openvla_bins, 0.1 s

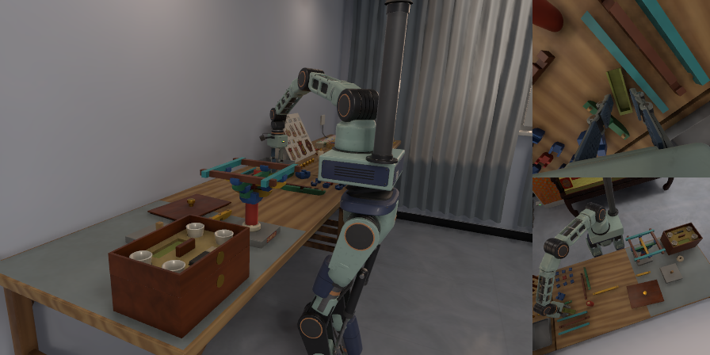R 51 -39 1891, -3 97 25, -58 -22 78, 40. Base. Camera 1273, 3 -97 -25

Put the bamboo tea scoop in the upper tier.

128 128 128 128 128 128 73 128 128 128
